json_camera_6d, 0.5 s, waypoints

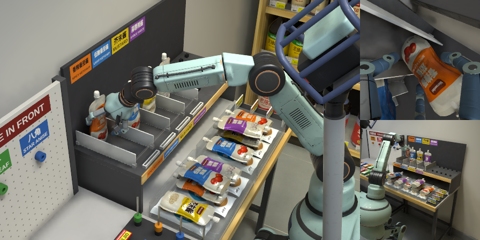R -247 3 1579, -57 43 70, -66 -74 -8, 86, tips 0 -51 146, 44 26 147, -44 26 147. Base. Camera 1214, 4 -80 -60
{"arm": {"position": [-0.247, 0.003, 1.579], "rotation": [-0.483, 0.510, -0.712, -0.665, -0.743, -0.081], "gripper": 0.086, "thumb": [0.000, -0.051, 0.146], "index": [0.044, 0.026, 0.147], "middle": [-0.044, 0.026, 0.147]}, "base": [0.000, 0.000, 0.000]}

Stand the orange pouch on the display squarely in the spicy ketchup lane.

{"arm": {"position": [-0.250, 0.000, 1.579], "rotation": [-0.483, 0.510, -0.712, -0.664, -0.743, -0.082], "gripper": 0.067, "thumb": [0.000, -0.041, 0.146], "index": [0.033, 0.019, 0.146], "middle": [-0.034, 0.019, 0.146]}, "base": [0.000, 0.000, 0.000]}
